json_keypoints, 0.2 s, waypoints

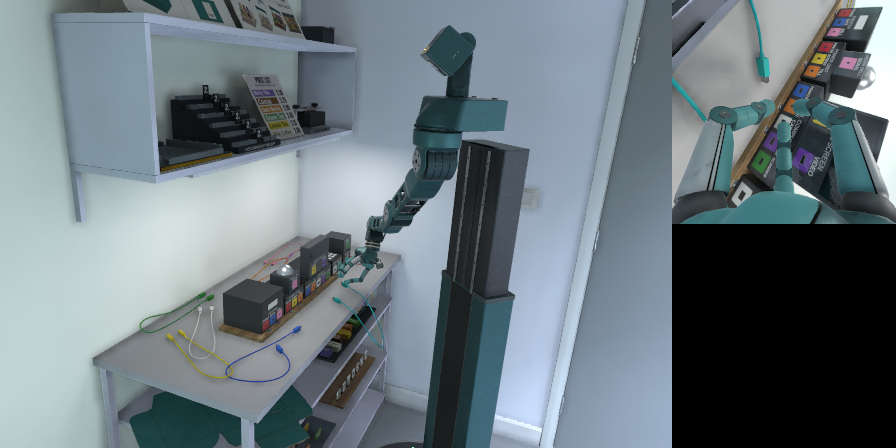R 151 -438 923, 83 11 -55, 55 -37 75, 26, tips 0 -22 153, 18 11 153, -18 10 153. Base. Camera 837 1148 1671, -36 -88 -30, -93 37 4
{"arm": {"points": [51.5, -450.7, 989.1, 138.0, -429.4, 905.5, 163.1, -446.5, 939.6], "thumb": [0.0, -21.5, 152.7], "index": [18.4, 10.6, 152.6], "middle": [-17.9, 10.3, 152.8]}, "base": [0.0, 0.0, 0.000]}

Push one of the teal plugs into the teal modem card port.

{"arm": {"points": [51.6, -425.9, 983.0, 149.0, -411.5, 910.6, 166.0, -439.7, 942.4], "thumb": [0.0, -21.0, 152.9], "index": [18.5, 11.1, 152.7], "middle": [-18.0, 10.8, 152.9]}}
